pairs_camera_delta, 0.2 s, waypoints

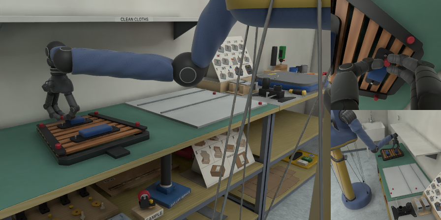R -402 36 1214, 0 96 28, -90 -12 42, 6, tips 0 -16 158, 15 12 159, -15 13 160. Base. Camera 1199, 0 -96 -28

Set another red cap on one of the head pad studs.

position x=+0 y=+9 z=-7 rotation rx=+0.0 ry=-0.3 rz=-0.1 grip=-6 thumb thumb_x=+0 thumb_y=+2 thumb_z=-1 index index_x=+0 index_y=-2 index_z=+0 middle middle_x=+0 middle_y=-2 middle_z=-1 | base forward=+0 left=+0 turn_left=+0.0
